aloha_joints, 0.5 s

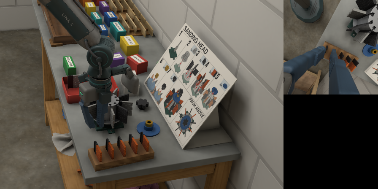R joints 21 43 96 0 41 55, 578 -207 129, 0 0 -100, 97 25 0, 17. Torso joints 281. Camera 291 -1296 993, 30 78 -55, 95 -31 8
[0.362, 0.754, 1.671, 0.003, 0.717, 0.954, 0.19, 0.281]

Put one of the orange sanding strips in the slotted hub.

[0.444, 0.836, 1.595, -0.010, 0.711, 1.055, 0.19, 0.281]
